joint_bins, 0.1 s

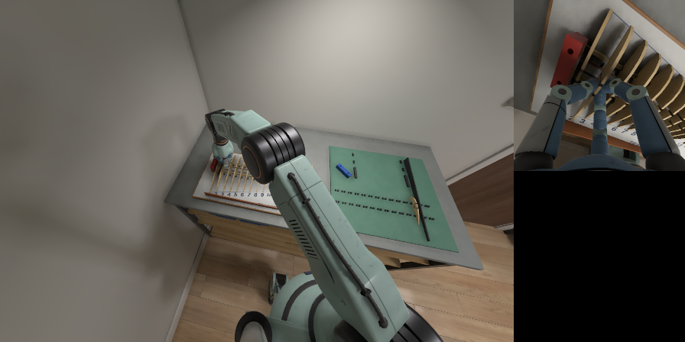R joints -43 63 56 0 57 134, 479 474 67, -1 6 -100, -2 -100 -6, 1, tips 0 -10 147, 7 5 145, -6 5 145. Torso joints 319. Base. Camera 37 224 737, 53 11 -84, 20 -98 0

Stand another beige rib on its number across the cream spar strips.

128 129 128 128 127 128 5 128 128 128 128 128 128 128 128 128 128 128 128 128
